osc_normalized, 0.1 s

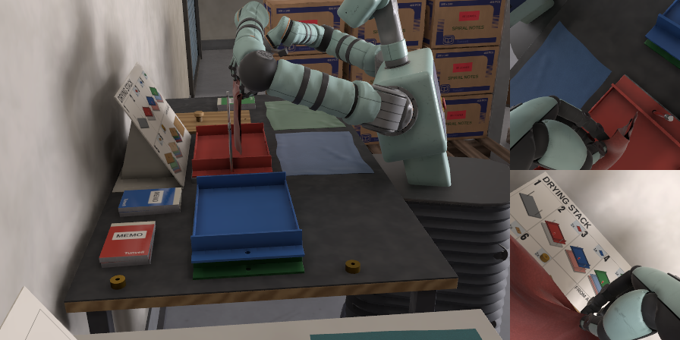R 569 -69 1044, 32 12 -94, 88 32 34, 0, tips 14 39 103, 17 47 106, 2 43 103. L 508 94 1043, 60 22 -77, 73 26 64, 0, tips 14 -43 100, 20 -49 105, 4 -47 104. Base. Camera 39 1508 1444, 27 -88 -39, -96 -28 -3

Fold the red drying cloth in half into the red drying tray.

[0.081, 0.031, -0.001, 0.000, 0.000, 0.000, 1.00, 0.000, 0.000, 0.000, 0.000, 0.000, 0.000, 0.000, 0.000, 0.000, 0.080, 0.029, -0.001, 0.000, 0.000, 0.000, 1.00, 0.000, 0.000, 0.000, 0.000, 0.000, 0.000, 0.000, 0.000, 0.000, 0.000, 0.000, 0.000]
